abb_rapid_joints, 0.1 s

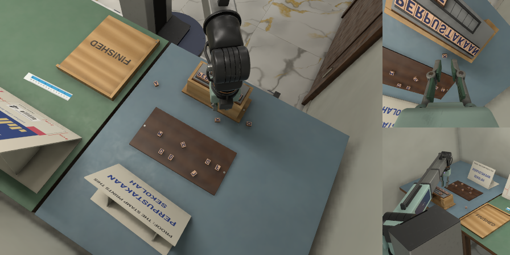R joints 53 88 183 177 7 -93 3, 551 -623 99, 4 15 -99, 83 55 11, 22. Torso joints 644. Camera 603 -979 743, -13 36 -92, 86 50 7
MoveAbsJ [53.1,87.9,182.8,177.5,6.8,-93.2,3.2], vmax, fine, tool0;
g_MoveTo 22.0;
Set_torso [643.9];

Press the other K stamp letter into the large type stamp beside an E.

MoveAbsJ [53.3,84.8,185.3,180.1,7.3,-89.9,4.6], vmax, fine, tool0;
